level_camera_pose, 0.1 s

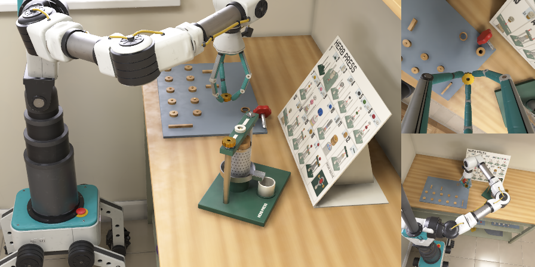R 88 913 1579, 0 100 0, 29 0 -96, 26, tips 0 -19 198, 16 9 199, -19 11 199. Base. Camera 1025, 1 55 83, 100 -2 0
R522728645500600500529500404026t500500500i500500500m500500500 B500500500

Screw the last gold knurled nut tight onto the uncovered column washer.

R525722634500600500548500412012t500514495i478489492m523488492
